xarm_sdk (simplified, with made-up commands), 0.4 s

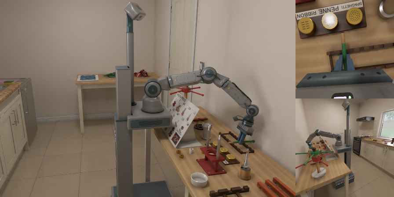R 578 -299 50, -26 2 -97, 5 100 0, 11. Base. Camera -287 -1566 760, 19 94 -29, 98 -19 1
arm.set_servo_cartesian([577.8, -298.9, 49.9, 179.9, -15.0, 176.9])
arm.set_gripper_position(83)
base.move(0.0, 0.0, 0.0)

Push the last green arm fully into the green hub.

arm.set_servo_cartesian([550.9, -209.1, 116.0, 179.5, -15.3, 155.4])
arm.set_gripper_position(0)
